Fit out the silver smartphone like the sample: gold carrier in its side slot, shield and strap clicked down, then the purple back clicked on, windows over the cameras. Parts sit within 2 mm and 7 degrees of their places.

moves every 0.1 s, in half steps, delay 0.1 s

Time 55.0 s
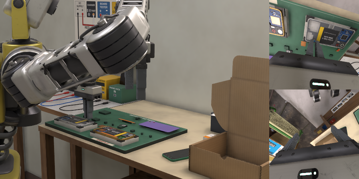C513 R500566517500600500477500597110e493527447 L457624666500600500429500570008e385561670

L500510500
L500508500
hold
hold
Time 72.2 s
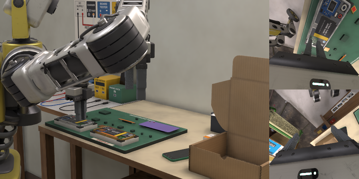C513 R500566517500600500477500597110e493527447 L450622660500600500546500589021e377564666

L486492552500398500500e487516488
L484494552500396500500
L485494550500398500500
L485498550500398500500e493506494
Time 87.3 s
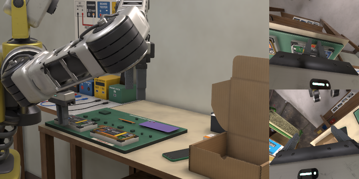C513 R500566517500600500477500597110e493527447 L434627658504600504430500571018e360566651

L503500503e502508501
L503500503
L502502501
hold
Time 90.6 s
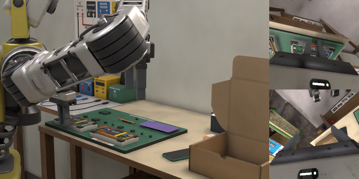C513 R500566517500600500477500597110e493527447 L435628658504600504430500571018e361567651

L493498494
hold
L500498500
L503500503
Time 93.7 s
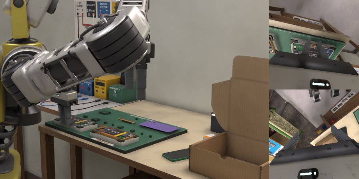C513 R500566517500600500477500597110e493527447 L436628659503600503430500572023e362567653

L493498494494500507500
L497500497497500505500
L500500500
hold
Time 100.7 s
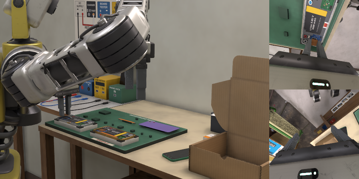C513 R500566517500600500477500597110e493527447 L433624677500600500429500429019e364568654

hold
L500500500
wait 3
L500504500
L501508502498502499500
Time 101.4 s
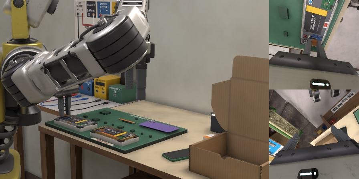C513 R500566517500600500477500597110e493527447 L432624677500600500429500429019e364568654

L501510502
L500510500
hold
L500502500
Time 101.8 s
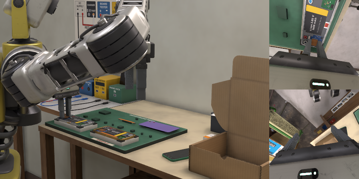C513 R500566517500600500477500597110e493527447 L433626677500600500429500430019e364568654

hold
hold
L500500500500500500510
L500500500500500500505
hold
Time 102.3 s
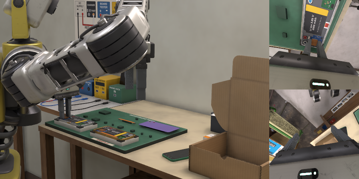C513 R500566517500600500477500597110e493527447 L433626677500600500429500430029e364568655

hold
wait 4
L500498500
L500496500502500501483
hold
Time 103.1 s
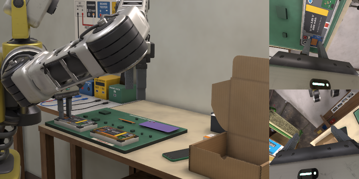C513 R500566517500600500477500597110e493527447 L433626677500600500429500430019e364568655

L500498500
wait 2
L500502500
L500506500
L500508500
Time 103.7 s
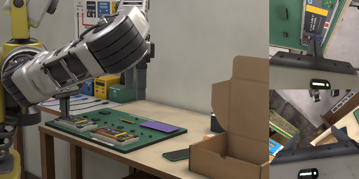C513 R500566517500600500477500597110e493527447 L433626677500600500429500430005e364568655

L500510500
L500510500
L500512500
hold
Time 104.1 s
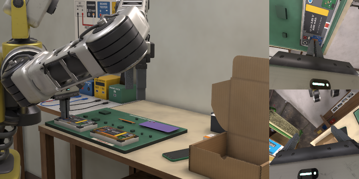C513 R500566517500600500477500597110e493527447 L433627677500600501429501430005e364567655

L500512500
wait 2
L500498500
L504482499e504506501
L527470499
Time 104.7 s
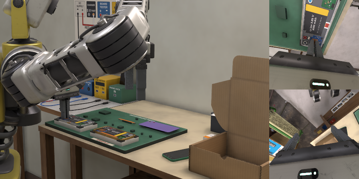C513 R500566517500600500477500597110e493527447 L433626677500600500429500430005e364568655

L556470500500498500508
L586476502
L607482502
L616488500
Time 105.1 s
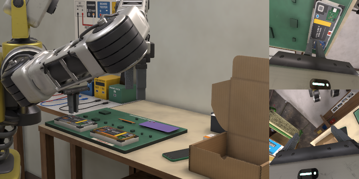C513 R500566517500600500477500597110e493527447 L447620677500600500429500429013e379563667

L616494500500498500500
L616498500
L615504502501498498500
L613512502
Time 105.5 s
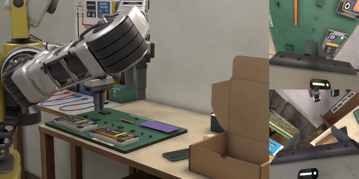C513 R500566517500600500477500597110e493527447 L473619677499600500430500428013e405554677

L603520501e612468505
L574522501501498498500e581476499
L541516503
L516514502
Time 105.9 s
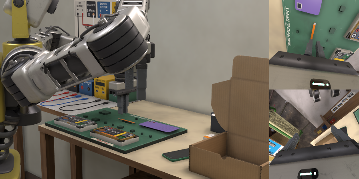C513 R501566517500600500477500597110e493527447 L492623677500600500431500427013e423548677

L508510502
hold
hold
L498500499
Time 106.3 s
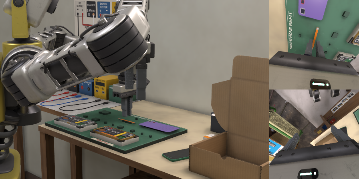C513 R500566517500600500477500597110e493527447 L493625677500600500431500427013e424549677

hold
hold
hold
L501514498
L501526498500502500500
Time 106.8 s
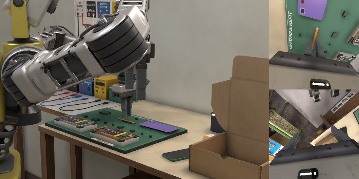C513 R500566517500600500477500597110e493527447 L493625677500600500431501427013e424549677

L501524498
L498514499
L500508500
L500506500
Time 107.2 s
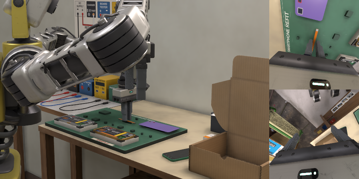C513 R500566517500600500477500597110e493527447 L493629677500600500431501428013e425550677

L500504500
hold
hold
L500500500500500500496
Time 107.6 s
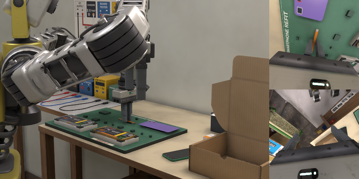C513 R500566517500600500477500597110e493527447 L493630677500600500431501428013e425550677

hold
hold
hold
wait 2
L500500500500500500503
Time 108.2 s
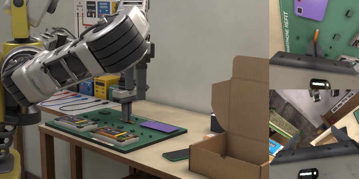C513 R500566517500600500477500597110e493527447 L493630677500600500431501428007e425550677

L500500500500500500503
L500500500500500500497
hold
hold
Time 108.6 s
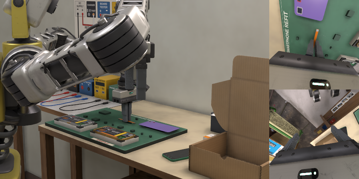C513 R500566517500600500477500597110e493527447 L493630677500600500431501428006e425550677

hold
L500500500500500500497
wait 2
L500488500498500501507
L496474499
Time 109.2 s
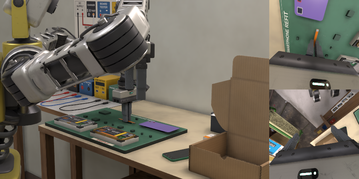C513 R500566517500600500477500597110e493527447 L493630677500600500430500428006e425550677

L475464493500500500500
L450462487
L427466480
L409474476
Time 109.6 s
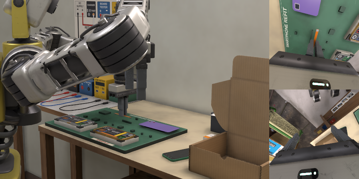C513 R500566517500600500477500597110e493527447 L486622675500600500430500428006e413551677

L400484473
L398490472499502502500e393546473
L398496472
L400504471
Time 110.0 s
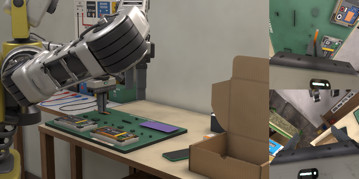C513 R500566517500600500477500597110e493527447 L464619669501600500430500429006e389561672

L398512472499502502500
L403518474e406534435
L430518481e433526447
L461518490
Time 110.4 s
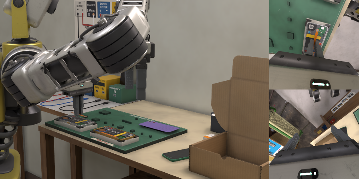C513 R500565517500600500477500597110e493527447 L443621664500600500429500429006e370568660

L483514495
L494510498
L498506499
hold
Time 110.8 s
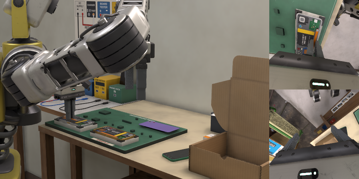C513 R500566517500600500477500597110e493527447 L439624663500600500429500429006e368568658

hold
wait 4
L500504500
L500508500
L500508500
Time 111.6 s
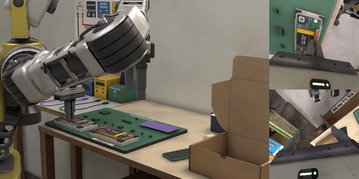C513 R500566517500600500477500597110e493527447 L439625663500600500429500429006e368568658

L500506500
hold
hold
hold
L500500500500500500510
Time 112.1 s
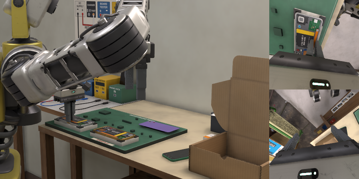C513 R500566517500600500477500597110e493527447 L439626663500600500429500429006e368568658

L500500500500500500505
hold
hold
hold
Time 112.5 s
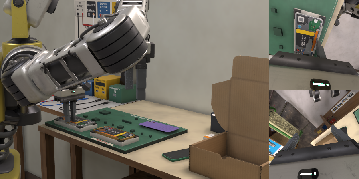C513 R500566517500600500477500597110e493527447 L439626663500600500429500429016e368568658

hold
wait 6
L500496500
L500492500500508500540
L502492501500544500540
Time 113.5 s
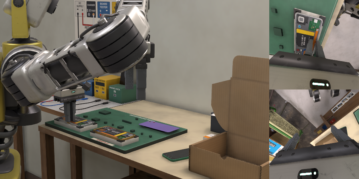C513 R500566517500600500477500597110e493527447 L439625663500600500429500430012e368567658

L502496501500582500540e501490504
L501500502500600500525
L503500503500604500500e501492504
L503500503500604500500
